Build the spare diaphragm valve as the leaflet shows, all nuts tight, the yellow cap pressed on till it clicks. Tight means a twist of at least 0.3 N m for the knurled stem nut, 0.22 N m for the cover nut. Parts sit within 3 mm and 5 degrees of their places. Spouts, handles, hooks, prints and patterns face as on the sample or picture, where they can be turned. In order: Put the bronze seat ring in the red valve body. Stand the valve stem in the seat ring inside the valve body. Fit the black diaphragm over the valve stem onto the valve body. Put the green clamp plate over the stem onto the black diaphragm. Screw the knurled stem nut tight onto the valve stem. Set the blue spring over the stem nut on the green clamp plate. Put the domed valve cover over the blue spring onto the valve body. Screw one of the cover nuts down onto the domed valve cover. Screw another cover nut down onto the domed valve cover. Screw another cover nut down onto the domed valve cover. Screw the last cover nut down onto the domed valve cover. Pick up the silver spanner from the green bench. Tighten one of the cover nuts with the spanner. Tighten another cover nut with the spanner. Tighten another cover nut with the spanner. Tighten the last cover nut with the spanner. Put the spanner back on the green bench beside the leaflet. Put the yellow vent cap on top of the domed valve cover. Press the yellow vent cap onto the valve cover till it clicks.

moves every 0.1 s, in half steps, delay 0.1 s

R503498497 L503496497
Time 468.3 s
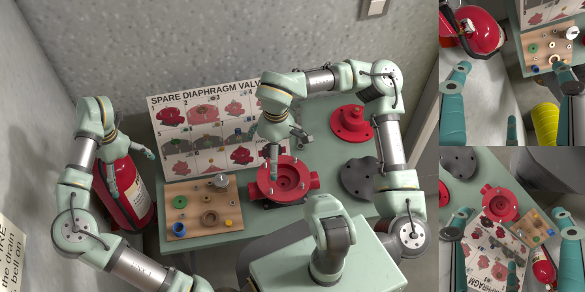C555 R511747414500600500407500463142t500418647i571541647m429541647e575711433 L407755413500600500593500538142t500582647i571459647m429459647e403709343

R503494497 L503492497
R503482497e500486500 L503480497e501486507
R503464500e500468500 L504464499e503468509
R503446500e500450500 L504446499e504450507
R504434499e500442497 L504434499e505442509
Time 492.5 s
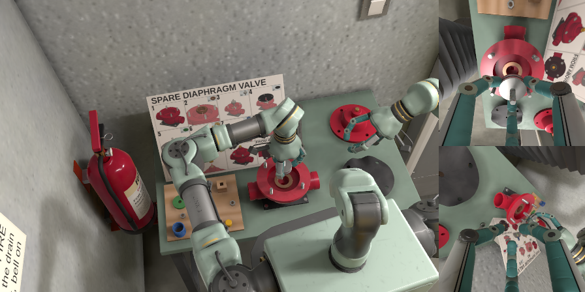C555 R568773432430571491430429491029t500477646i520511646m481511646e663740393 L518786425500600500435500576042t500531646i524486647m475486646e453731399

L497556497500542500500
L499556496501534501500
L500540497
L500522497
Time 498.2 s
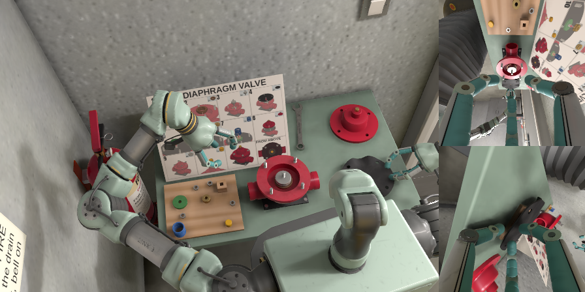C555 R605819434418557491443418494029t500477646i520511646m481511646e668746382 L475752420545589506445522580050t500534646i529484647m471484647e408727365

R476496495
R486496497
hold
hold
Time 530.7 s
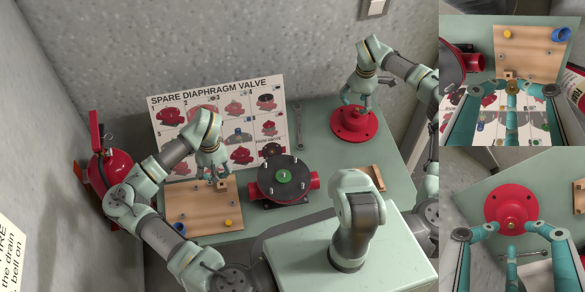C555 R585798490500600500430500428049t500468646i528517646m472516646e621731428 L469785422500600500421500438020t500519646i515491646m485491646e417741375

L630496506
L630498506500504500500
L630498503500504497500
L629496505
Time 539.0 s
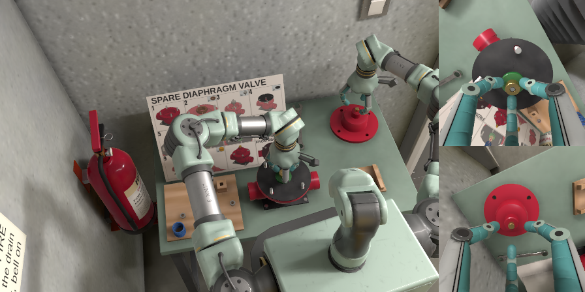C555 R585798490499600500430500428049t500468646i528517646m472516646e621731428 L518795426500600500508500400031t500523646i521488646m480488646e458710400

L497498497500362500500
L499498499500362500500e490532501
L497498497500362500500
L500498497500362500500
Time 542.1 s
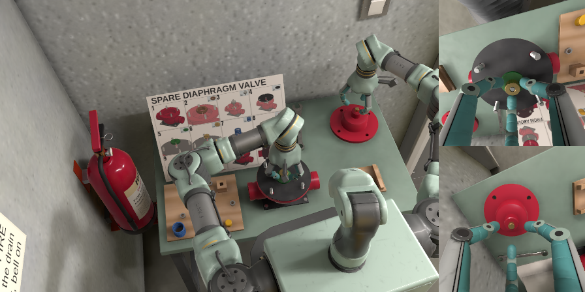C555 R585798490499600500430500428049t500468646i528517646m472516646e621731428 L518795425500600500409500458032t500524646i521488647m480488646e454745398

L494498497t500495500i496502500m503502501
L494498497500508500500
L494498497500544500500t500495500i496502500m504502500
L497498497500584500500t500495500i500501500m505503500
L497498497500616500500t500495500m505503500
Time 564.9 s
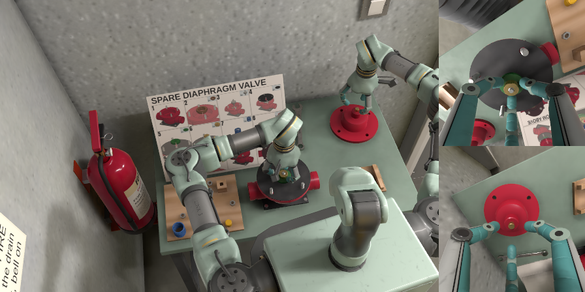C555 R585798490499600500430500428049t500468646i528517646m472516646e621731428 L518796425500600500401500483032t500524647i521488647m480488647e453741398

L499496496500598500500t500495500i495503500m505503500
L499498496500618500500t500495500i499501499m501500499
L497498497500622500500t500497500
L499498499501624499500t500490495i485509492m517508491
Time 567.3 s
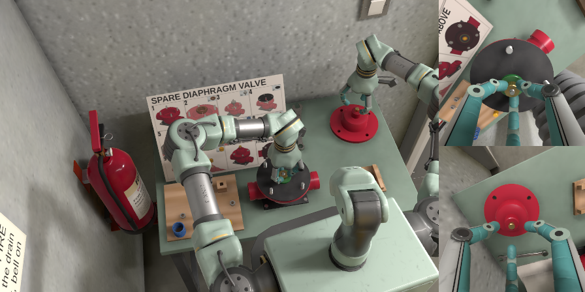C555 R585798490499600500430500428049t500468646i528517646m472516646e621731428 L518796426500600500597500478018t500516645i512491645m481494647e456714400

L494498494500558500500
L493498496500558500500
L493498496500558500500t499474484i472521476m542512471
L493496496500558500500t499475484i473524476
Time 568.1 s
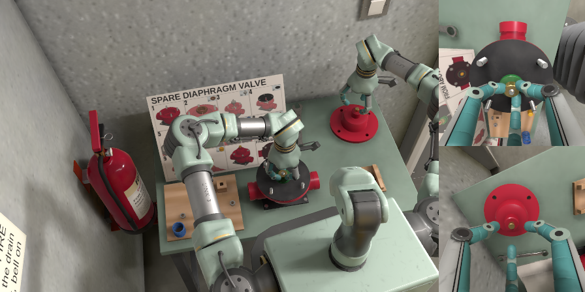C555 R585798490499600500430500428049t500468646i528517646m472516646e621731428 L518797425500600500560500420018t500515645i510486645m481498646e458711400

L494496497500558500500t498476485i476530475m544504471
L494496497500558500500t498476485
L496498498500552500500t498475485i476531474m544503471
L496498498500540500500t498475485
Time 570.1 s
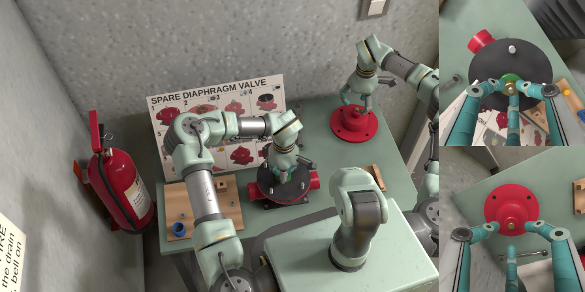C555 R585798490499600500430500428049t500468646i528517646m472516646e621731428 L518797425500600499491500400018t500516645i515489646m484496646e458708400

Lt498484492i481525483m531505482
Lt500497499i497505499m506500499
L499498496500504500500t500501500i501499500m499499500
L499498496t500502499i502499500m499498500
Lt500503499i503499500m498497499
Lt500506500i506499500m495494500
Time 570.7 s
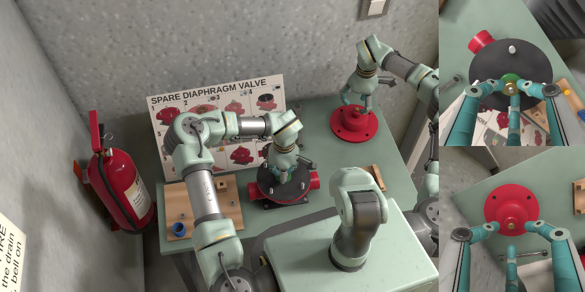C555 R585798490499600500430500428049t500468646i528517646m472516646e621731428 L518797425500600500490500400023t500518646i516486646m481497647e458708400

Lt500515501i514495500m486487500
Li512496500m489489500
Lm492491500
Lm498496500
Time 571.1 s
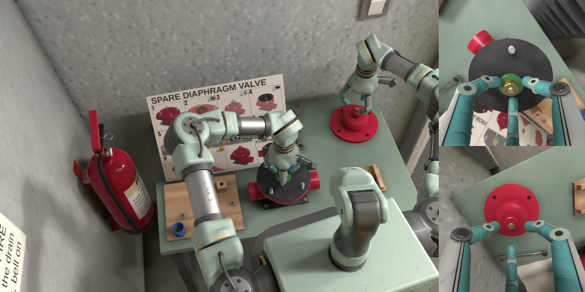C555 R585798490499600500430500428049t500468646i528517646m472516646e621731428 L518797425500600499490499401047t500531646i527483647m471486646e459708400

Li501500500m500499500
hold
Lm501500500
hold
L499490496
L499474496
L487456493
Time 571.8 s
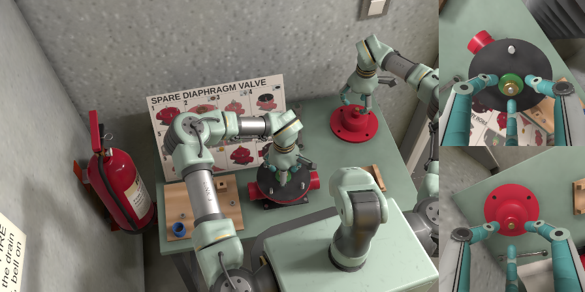C555 R585798490499600500430500428049t500468646i528517646m472516646e621731428 L518796425500600499490499401053t500534646i530483647m470483646e459708400

L461446485
L429452471500498500500
L399468461
L384486453500496500500
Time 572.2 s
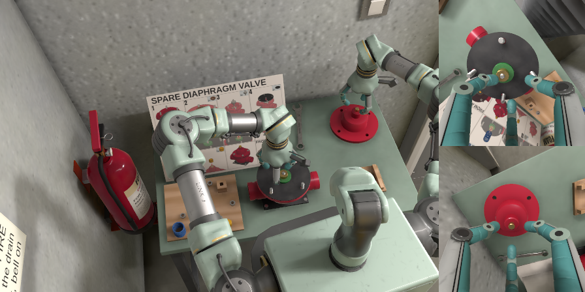C555 R585798490499600500430500428049t500468646i528517646m472516646e621731428 L511788422500600500490500401053t500534646i530483647m470483646e453702397

L377496452
L378498453
L378498453501498501500
L380498452
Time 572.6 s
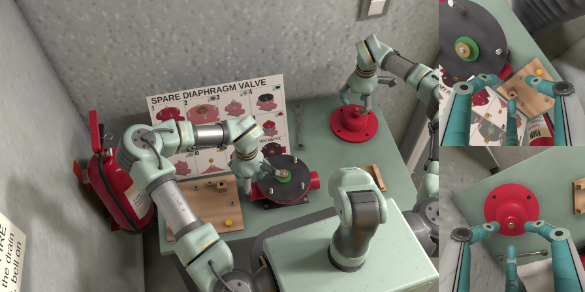C555 R585798490499600500430500428049t500468646i528517646m472516646e621731428 L489787415501600500491500400053t500534646i530483647m470483646e434699386

L378498453501496501500
L377498452499496501500
L378498453
L378498453499498501500
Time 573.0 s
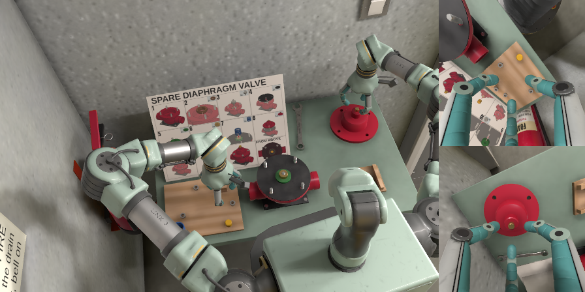C555 R585798490499600500430500428049t500468646i528517646m472516646e621731428 L468787407500600500494500400053t500534646i530483647m470483646e418699372

L378498453
L381504453500496500500
L385518455e443536405
L401542459e452548421
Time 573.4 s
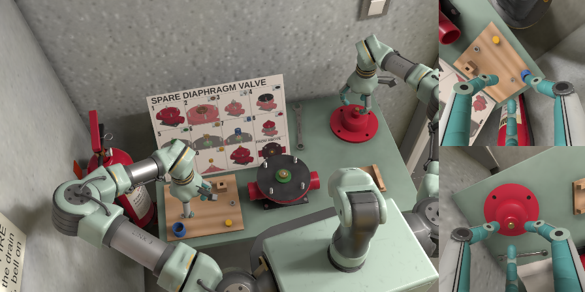C555 R585798490499600500430500428049t500468646i528517646m472516646e621731428 L447788399501600500495500400053t500534646i530483647m470483646e404700353

L427574470500498503500e470560460
L457592481500498503500e487556495
L482584492
L494560497
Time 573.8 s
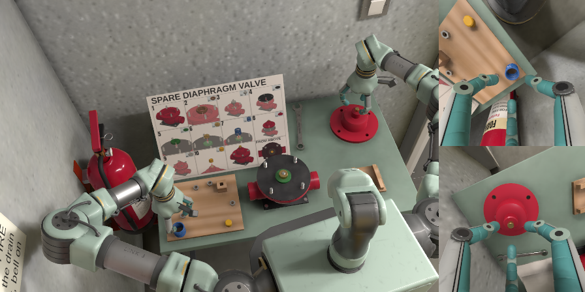C555 R585798489500600500430500428049t500468646i528517646m472516646e621731428 L435801394500600500496500400053t500534646i530483647m470483646e398709343

L499530499
L500510497
hold
hold
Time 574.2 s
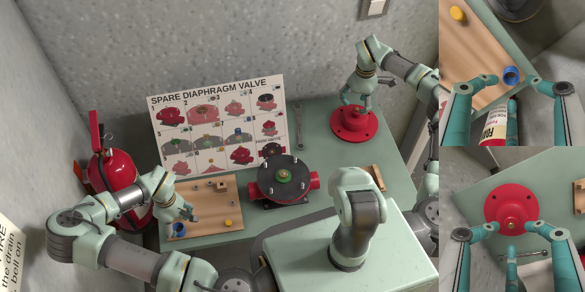C555 R585798490500600500430500428049t500468646i528517646m472516646e621731428 L434807394500600500496500400053t500534646i530483647m470483646e398713344

hold
L501498499
hold
L504498499
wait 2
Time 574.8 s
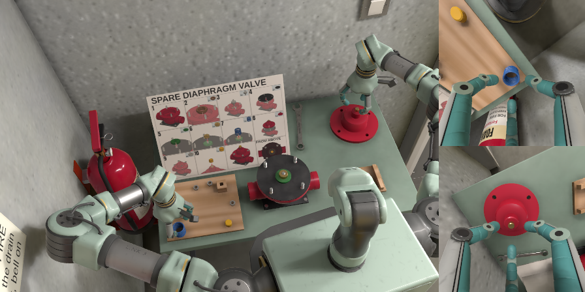C555 R585798490500600500430500428049t500468646i528517646m472516646e621731428 L435807394500600500496500400053t500534646i530483647m470483646e398713344

L501498499
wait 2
L501512499
L503526497
L503544497
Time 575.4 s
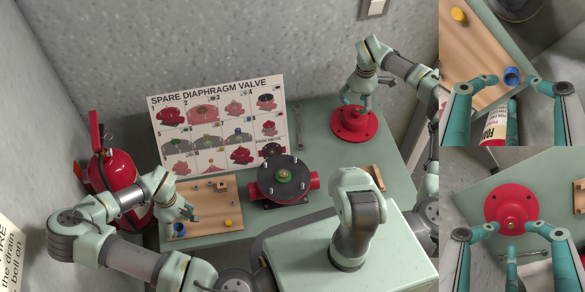C555 R585798490500600500430500428049t500468646i528517646m472516646e621731428 L435807394500600500496500400053t500534646i530483647m470483646e398713345

L504552499
L501546499
L501532499
L500514497
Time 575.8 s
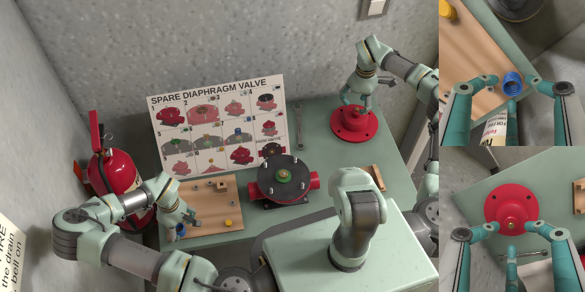C555 R585798490500600500430500428049t500468646i528517646m472516646e621731428 L435816394500600500496500400053t500534646i530483647m470483646e399718348

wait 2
L501498499
hold
Lt500497500i496502500m503502500
Lt500496500i496503500m504502500
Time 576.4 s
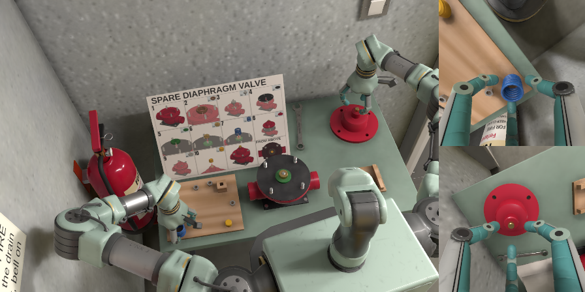C555 R585798490500600500430500428049t500468646i528517646m472516646e621731428 L435818394500600500496500400053t500534646i530483647m470483646e399720348

Lt500496500i496503500m504502500
Lt500496500i496503500m504502500
Lt500496500i496502500m504502500
L500498497t500496500i496502500m504502500
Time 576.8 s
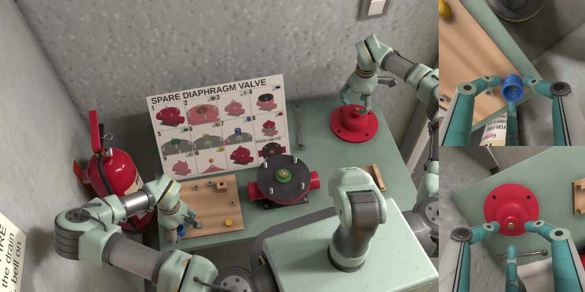C555 R585798490500600500430500428049t500468646i528517646m472516646e621731428 L435818394500600500496500400044t500530646i526485647m474485646e399720348

Lt500496500i496502500m504502500
Lt500496500i496502500m504503500
Lt500499500i499501500m501501500
Lt500496498i493504497m506504497
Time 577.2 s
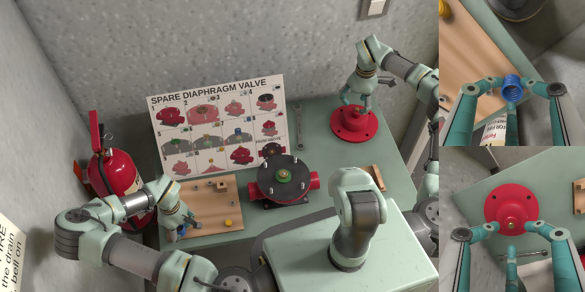C555 R585798490500600500430500428049t500468646i528517646m472516646e621731428 L435818394500600500496500400035t500526647i522488647m478486647e399720348

Lt500492497i488507495m511507495
Lt500489496i486508493m513508494
hold
Lm513507494
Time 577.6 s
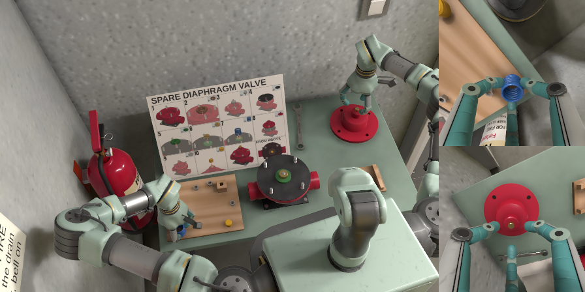C555 R585798490500600500430500428049t500468646i528517646m472516646e621731428 L435818394500600500496500400033t500525646i520488646m478488646e399720348

Li488507494
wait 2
L501486499
L501470499
L501436499
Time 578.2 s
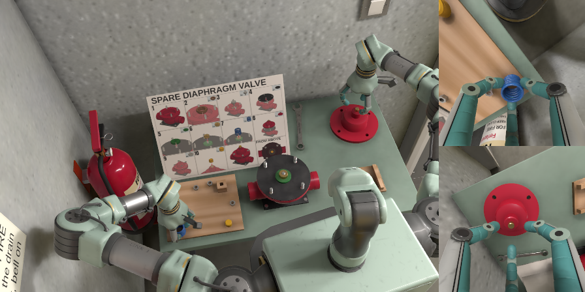C555 R585798490500600500430500428049t500468646i528517646m472516646e621731428 L435818394500600500496500400032t500525646i520488646m478488646e399719348

L504404499
L510376502
L521368505
L545376515
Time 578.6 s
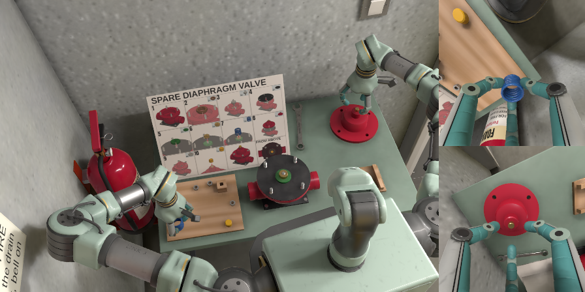C555 R585798490500600500430500428049t500468646i528517646m472516646e621731428 L436804394500600500496500400032t500525646i520488646m478488646e398712344

L570398524
L598436536
L616470541
L629492546t500490496i489508495e575484619
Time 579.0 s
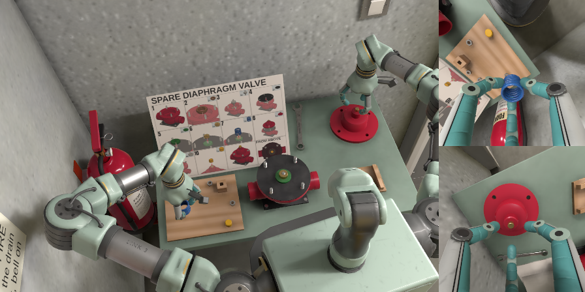C555 R585798489500600500430500428049t500468646i528517646m472516646e621731428 L446785398500600501496501400032t500525646i520488646m478488646e402702349

L632496546
L632498546
L632496546
L632498546
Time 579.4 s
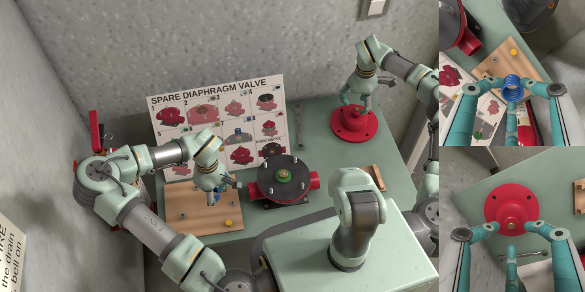C555 R585798490500600500430500428049t500468646i528517646m472516646e621731428 L468785407499600500496500400032t500525646i521489646m479487646e415699369

L629498546
L629498546
L629496546
L629496546
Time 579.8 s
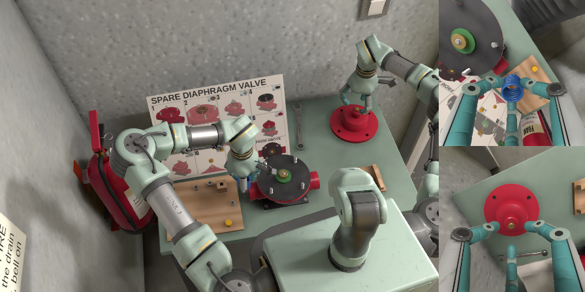C555 R585798490499600500430500428049t500468646i528517646m472516646e621731428 L491785415499600500496500400032t500525646i521489646m479487646e433700386

L622498544
L602498535
L576498524
L542496512
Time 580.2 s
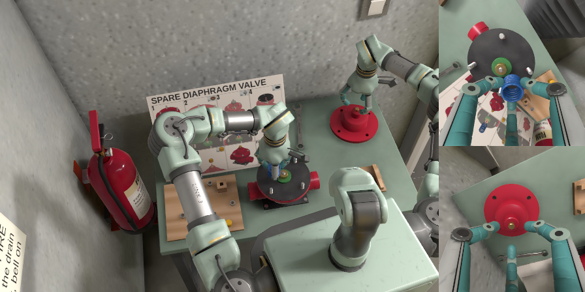C555 R585798490499600500430500428049t500468646i528517646m472516646e621731428 L513785424499600500496500400032t500525646i521489646m479487646e453702396

hold
hold
hold
hold
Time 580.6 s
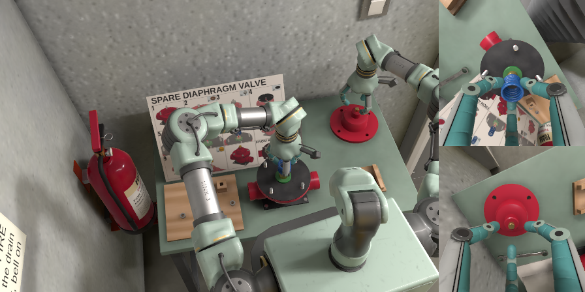C555 R585798490499600500430500428049t500468646i528517646m472516646e621731428 L519785426499600500496500400032t500525646i521489646m479487646e458702398

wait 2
L497496497
L494496497
hold
L496498496
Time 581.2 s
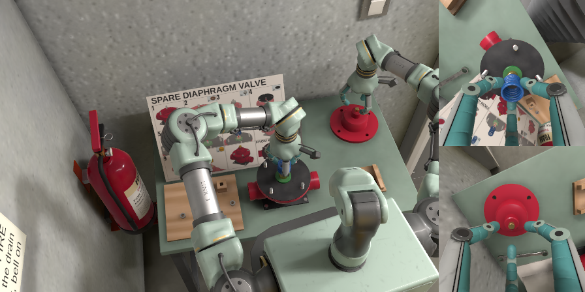C555 R585798490499600500430500428049t500468646i528517646m472516646e621731428 L518785426499600500496500400032t500525646i521489646m479487646e458702398

hold
hold
hold
L500508497499500499500
L499520496497500497500
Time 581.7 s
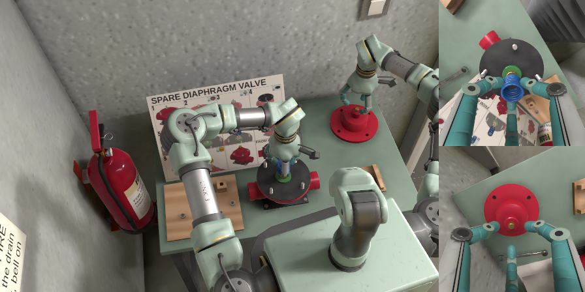C555 R585798490499600500430500428049t500468646i528517646m472516646e621731428 L518785425499600500496500400032t500525646i521489646m479487646e457702398

L499530496
L499530496499500496500
L499528499
L499524499
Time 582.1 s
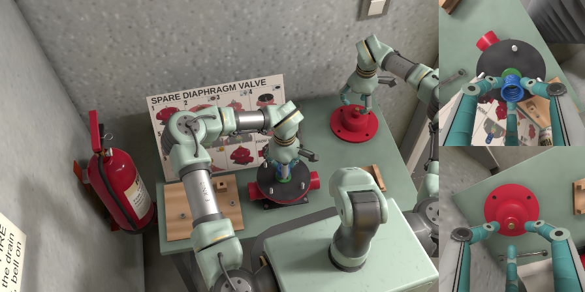C555 R585798490499600500430500428049t500468646i528517646m472516646e621731428 L518789425501600499496499400032t500525646i521489646m479487646e457706399

hold
L500506497
hold
L499498496
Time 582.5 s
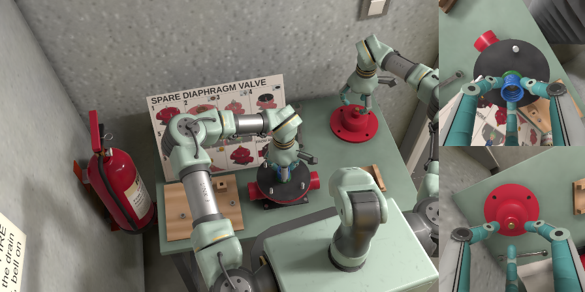C555 R585798490499600500430500428049t500468646i528517646m472516646e621731428 L518793426502600499496499400032t500525646i521489646m479487646e457709399

hold
R499498496 Lt500492497i491506496m509505497
R500512497 Lt500497499i497502499m503502499
R503528497 Lt500501500i501500500m499500500
